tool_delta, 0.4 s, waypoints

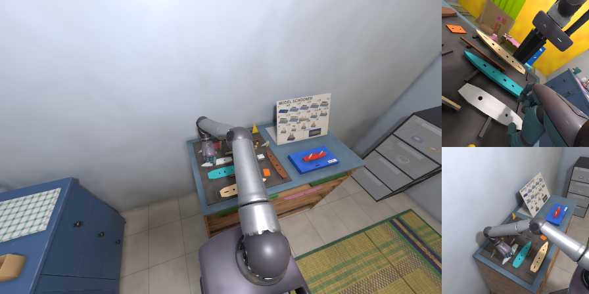R -49 766 578, 1 100 -2, 28 -2 -96, 30, tips 16 16 107, 16 78 108, 6 43 74, -10 40 66, -21 39 59. Base. Head -16 47. Camera 812, 0 74 67, 100 0 0

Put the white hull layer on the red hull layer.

R501498540500499500499t500500500i500500499m500500500r500500500l500500501
